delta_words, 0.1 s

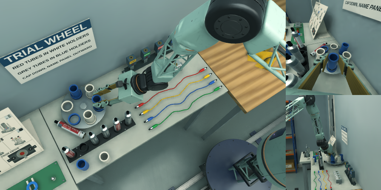R -174 1082 436, -77 63 -2, -3 0 100, 44. Base. Camera 2099, 3 92 39, 100 -4 0

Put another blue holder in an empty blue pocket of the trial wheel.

R down 11 close 5
